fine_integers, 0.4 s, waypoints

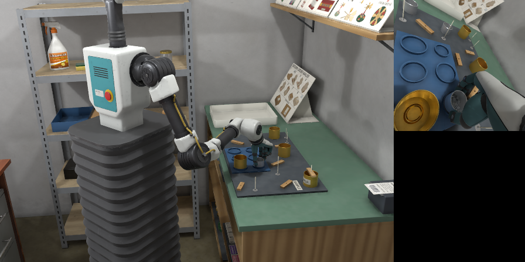R 449 -346 43, -1 -1 -100, 100 8 -1, 40, tips 15 18 124, 24 74 125, 7 73 125, -10 43 56, -22 42 51. Base. Camera -967 -1197 850, 71 60 -37, 64 -77 -3
44896,-34561,4319,21313,23072,-139,4007,1512,1844,12449,2371,7370,12547,659,7333,12527,-988,4328,5568,-2186,4179,5125,0,0,0

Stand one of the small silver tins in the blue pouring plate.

44831,-34513,4301,21256,23042,17,4052,1508,1679,12456,2375,7424,12551,659,7385,12531,-1001,4271,5583,-2125,4131,5168,61,26,6
